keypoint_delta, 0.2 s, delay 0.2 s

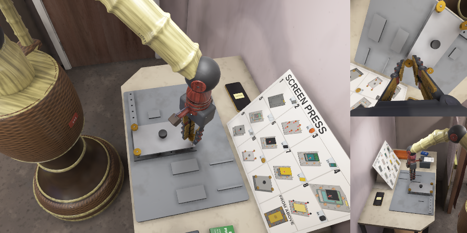R 68 674 398, -1 100 0, -68 -1 73, 23. Base. Camera 779, 1 82 58, 100 -2 0

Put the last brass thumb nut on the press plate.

R504505504502501514500501487 B500500500
